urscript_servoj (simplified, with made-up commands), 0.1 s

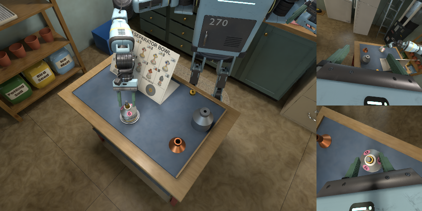R joints 98 65 -107 86 -98 38 15, 576 -441 133, 56 11 -82, 19 -98 0, 55. L joints 82 54 -26 125 -94 74 30, 422 184 521, 64 -66 -39, -67 -73 13, 110. Torso joints 514. Base. Camera 1064 -186 903, -55 -11 -83, -19 98 0
right: servoj([1.7089, 1.1298, -1.8731, 1.4973, -1.7041, 0.6694, 0.2617])
right: rq_move(128)
left: servoj([1.4253, 0.9495, -0.4610, 2.1832, -1.6321, 1.2851, 0.5154])
left: rq_move(0)
set_torso([0.514])
set_base([0.000, 0.000, 0.0000])

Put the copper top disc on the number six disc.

right: servoj([1.7618, 1.1373, -1.8414, 1.5258, -1.6934, 0.7515, 0.2674])
left: servoj([1.4241, 0.9497, -0.4609, 2.1828, -1.6320, 1.2846, 0.5147])
